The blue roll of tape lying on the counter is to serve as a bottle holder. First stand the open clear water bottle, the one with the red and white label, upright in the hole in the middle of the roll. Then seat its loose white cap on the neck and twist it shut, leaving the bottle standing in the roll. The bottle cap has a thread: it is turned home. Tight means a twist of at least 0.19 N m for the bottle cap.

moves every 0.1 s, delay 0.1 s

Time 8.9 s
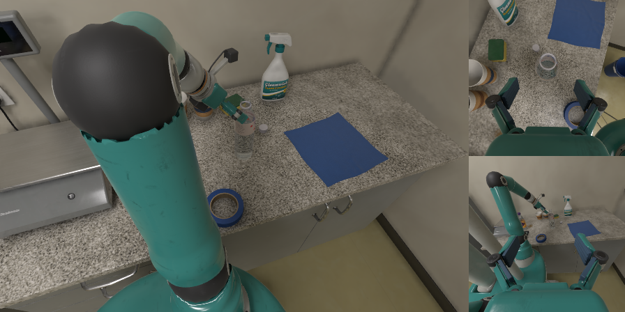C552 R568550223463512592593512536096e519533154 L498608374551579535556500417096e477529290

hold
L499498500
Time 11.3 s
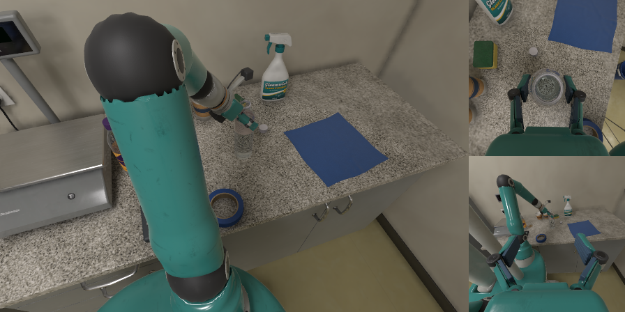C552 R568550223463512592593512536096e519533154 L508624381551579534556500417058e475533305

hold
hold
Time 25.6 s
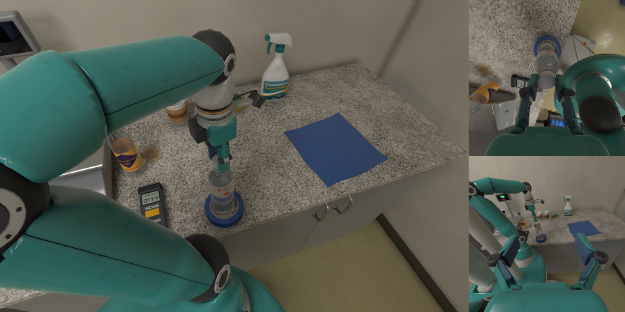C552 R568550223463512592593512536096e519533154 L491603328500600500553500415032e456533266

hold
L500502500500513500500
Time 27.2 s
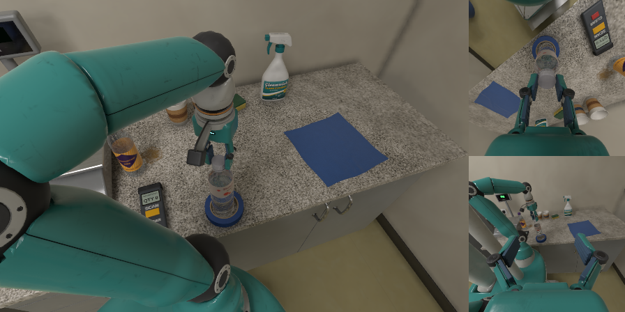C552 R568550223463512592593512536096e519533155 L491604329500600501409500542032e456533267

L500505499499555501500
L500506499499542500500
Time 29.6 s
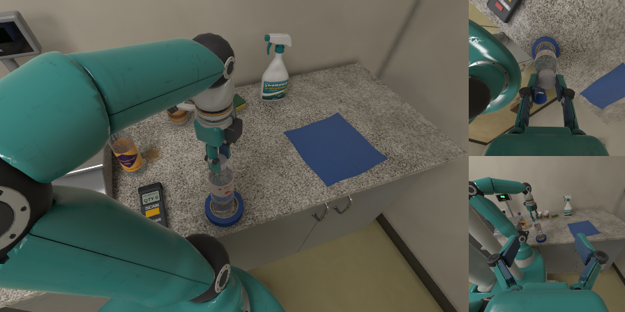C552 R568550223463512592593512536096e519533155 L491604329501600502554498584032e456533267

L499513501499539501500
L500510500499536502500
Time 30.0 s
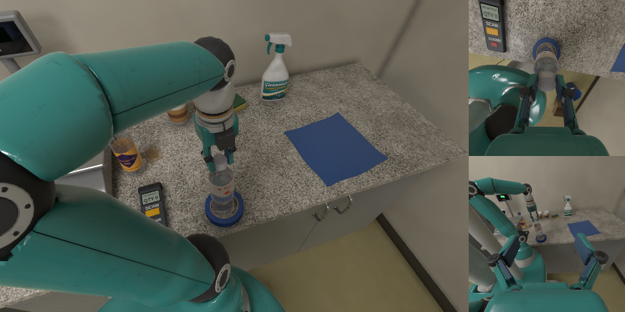C552 R568550223463512592593512536096e519533155 L491606329500600501592499540031e457533267

L499508500500522501500
L499508500500517501500
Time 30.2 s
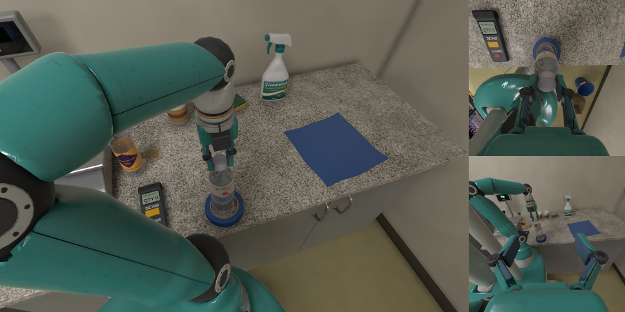C552 R568550223463512592593512536096e519533155 L491606329501600501598499521031e457533267

L500508500500512500500
L500508500500508500500
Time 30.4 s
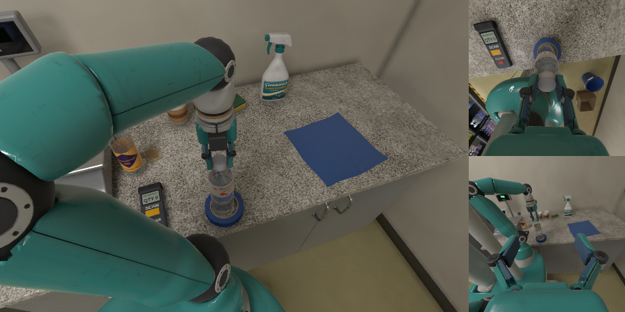C552 R568550223463512592593512536096e519533155 L491606329501600501600499509031e457533267

hold
hold
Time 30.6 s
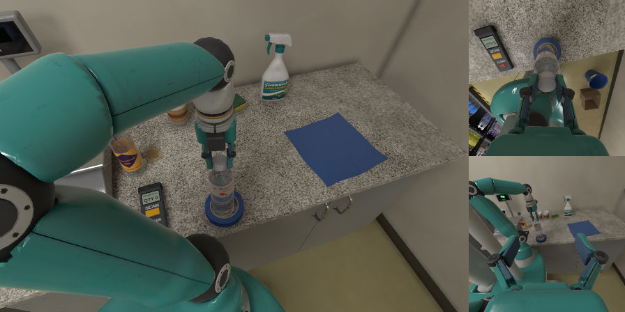C552 R568550223463512592593512536096e520533155 L491606329501600501600499504031e457533267

L500504500500502501500
L500501500500502501535
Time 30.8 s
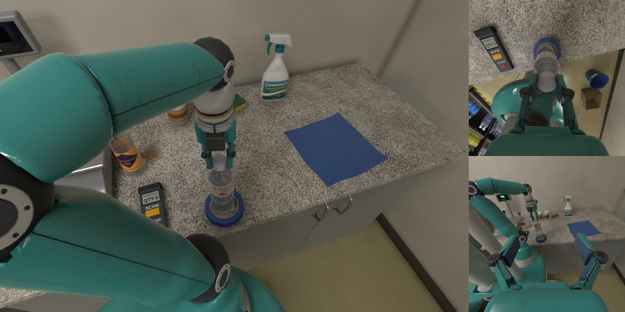C552 R568550223463512592593512536096e519533155 L491606329501600501600499503031e457533267

hold
hold
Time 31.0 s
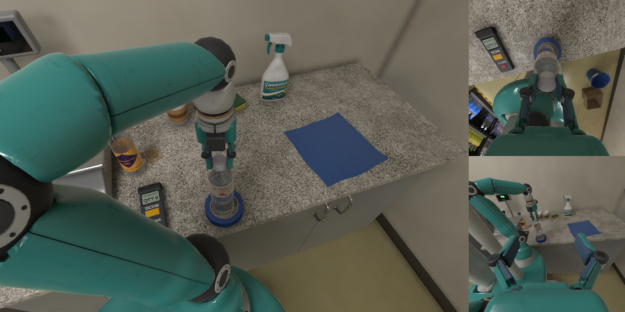C552 R568550223463512592593512536096e519533154 L491605329500600501600500502031e456533267

L500500501
hold
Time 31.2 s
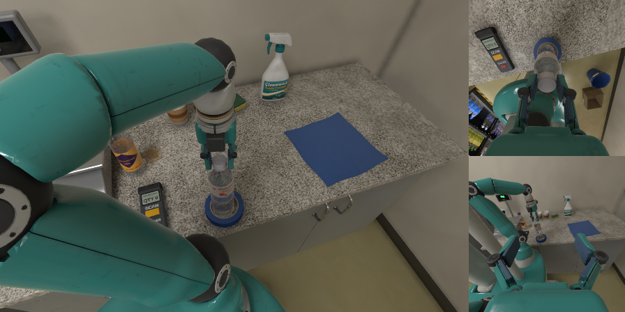C552 R568550223463512592593512536096e519533154 L491606329500600501600500502041e456533267

hold
hold
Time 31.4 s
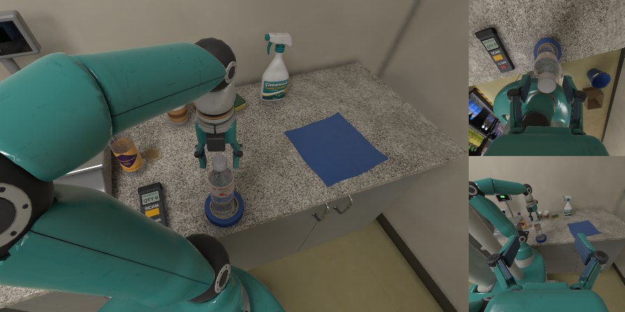C552 R568550223463512592593512536096e519533154 L491606329500600501600500501066e456533267

hold
L500498500
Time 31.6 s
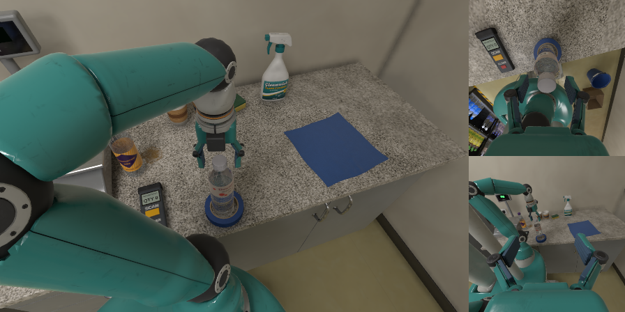C552 R568550223463512592593512536096e519533154 L491606329500600501600500501066e456533267

L500490499
L500481499
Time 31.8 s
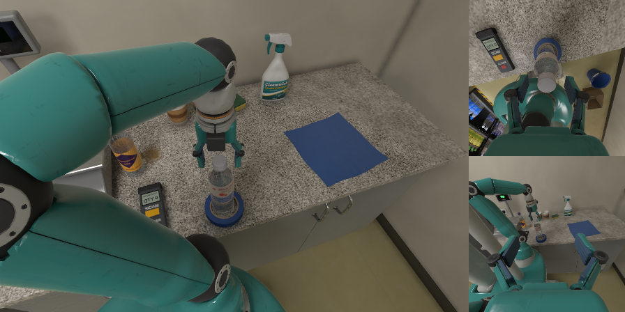C552 R568550223463512592593512536096e519533154 L491605329500600501600500501066e456533267

L500476500503500504500
L500474500506500508500
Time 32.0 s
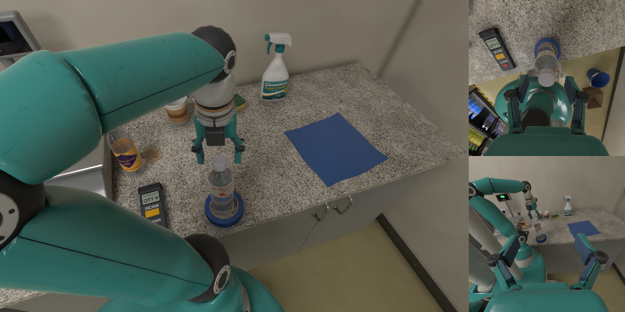C552 R568550223463512592593512536096e519533154 L491600329499600502600501502066e455534267

L501474499507500510500
L504475497508500511500
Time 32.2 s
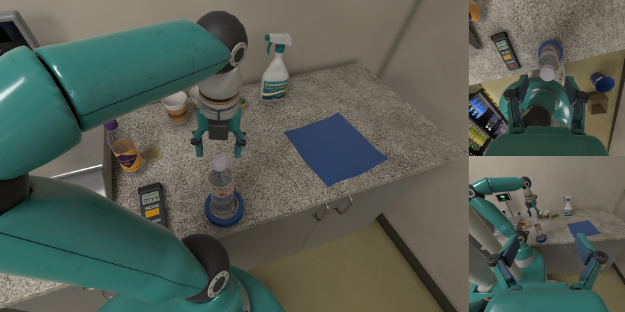C552 R568550223463512592593512536096e520533154 L491595328492599508600508501066e448536270

L507477495509500511500
L508480494508500510500
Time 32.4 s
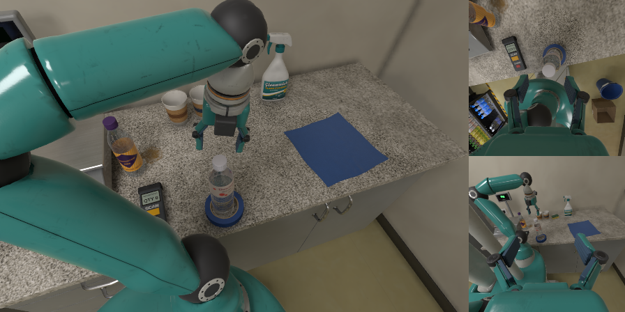C552 R568550223463512592593512536096e520533154 L493589328484598514599516502066e442539279

L508485494506500508500
L506489495504500506500
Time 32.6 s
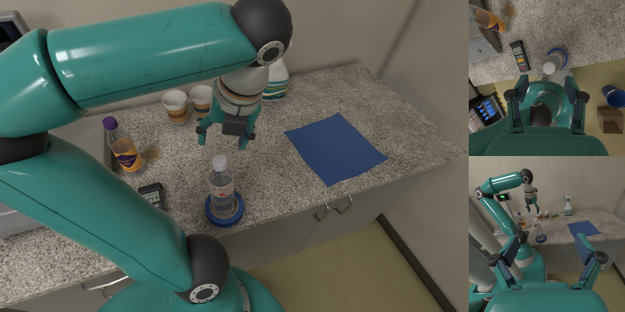C552 R568550223463512592593512536096e520533154 L494585326478595520597522503066e440541289

L503494497
hold
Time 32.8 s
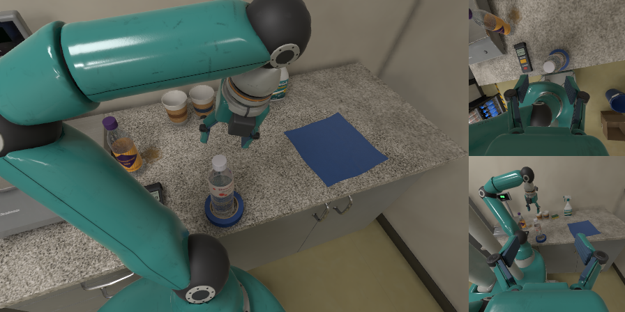C552 R568550223463512592593512536096e519533154 L495583325474594523597526504066e442541294

hold
hold
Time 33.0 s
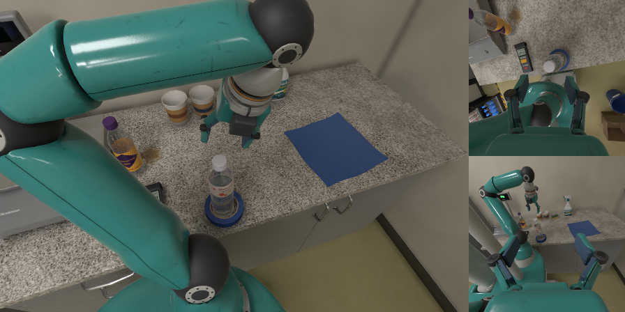C552 R568550223463512592593512536096e519533154 L496583325474594523597526504066e442541294

hold
hold
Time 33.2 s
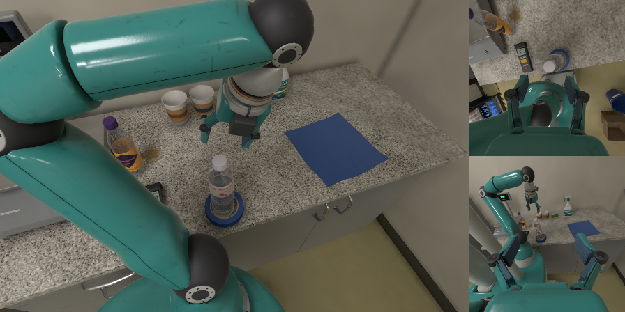C552 R568550223463512592593512536096e519533154 L496583325474594523597526504066e442541294

hold
hold
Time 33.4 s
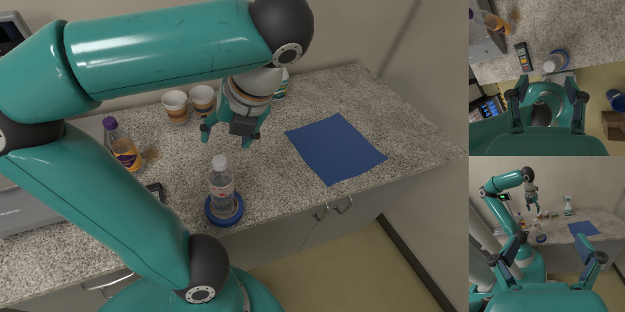C552 R568550223463512592593512536096e519533154 L496583325474594523597526504066e442541294

hold
hold
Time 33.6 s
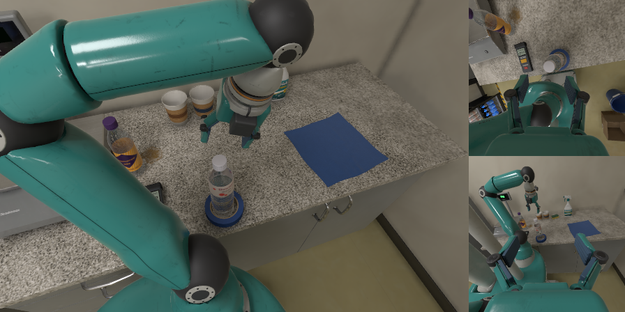C552 R568550223463512592593512536096e519533154 L496583325474594523597526504066e442541294

done
